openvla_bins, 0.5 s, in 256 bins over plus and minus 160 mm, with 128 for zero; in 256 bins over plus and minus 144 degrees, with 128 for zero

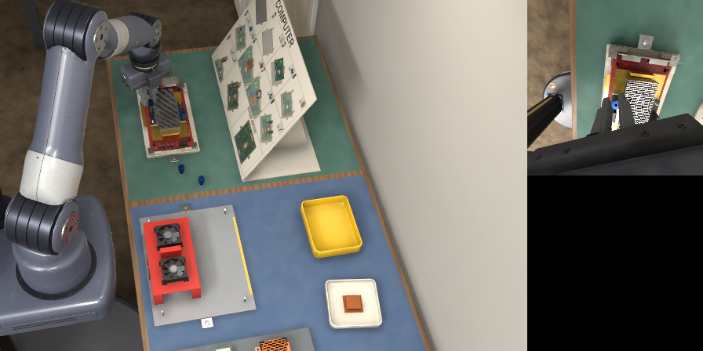R -281 -189 1854, -6 60 80, 80 -45 40, 13. Base. Camera 2269, 6 -59 -80

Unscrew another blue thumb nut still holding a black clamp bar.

128 129 127 129 122 120 64 128 128 128
